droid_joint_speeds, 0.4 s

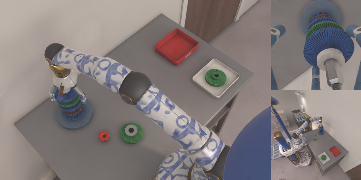R joints -11 57 2 49 -2 73 0, 676 122 203, 2 0 -100, 98 20 2, 118, tips 0 -67 147, 58 33 147, -58 33 147. Torso joints 592. Base. Camera 1 375 1232, 41 -36 -84, -70 -71 -3

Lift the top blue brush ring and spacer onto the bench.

[0.00, -0.01, 0.00, 0.02, 0.00, -0.01, 0.00, 0.19, 0.000, 0.015, -0.001, -0.011, -0.006, 0.000, 0.009, -0.006, 0.000, 0.000, 0.000, 0.000, 0.000]
